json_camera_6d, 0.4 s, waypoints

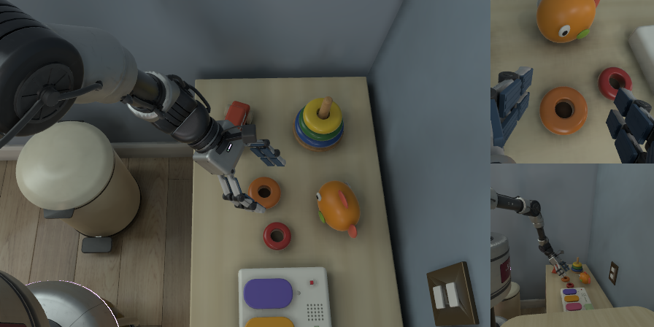R 36 40 852, 63 53 57, -40 85 -34, 93. Camera 879, 1 -37 -93
{"arm": {"position": [0.036, 0.040, 0.852], "rotation": [0.663, 0.013, -0.748, -0.402, 0.849, -0.342], "gripper": 0.093}}

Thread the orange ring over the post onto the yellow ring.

{"arm": {"position": [0.044, 0.055, 0.885], "rotation": [0.661, -0.001, -0.750, -0.392, 0.852, -0.346], "gripper": 0.084}}
